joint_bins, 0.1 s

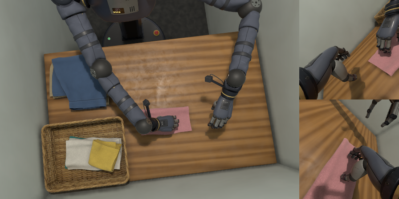R joints 67 -14 -42 30 66 -72 -61, 626 131 38, 0 2 -100, 3 100 2, 69, tips 15 5 124, 21 89 125, 4 89 125, -13 90 121, -27 90 109. L joints 69 68 -69 95 79 -38 4, 635 339 158, 29 -12 -95, -88 36 -31, 69, tips 15 -5 124, 21 -89 125, 4 -89 125, -13 -89 122, -28 -91 109. Torso joints 642. Base. Camera 617 47 1169, -9 1 -100, 13 99 0

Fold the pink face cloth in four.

128 127 128 127 128 129 127 185 128 128 128 128 128 128 128 128 128 128 128 128 128 128 128 128 128 128 128 128 128 128 185 128 128 128 128 128 128 128 128 128 128 128 128 128 128 128 128 128 128 128
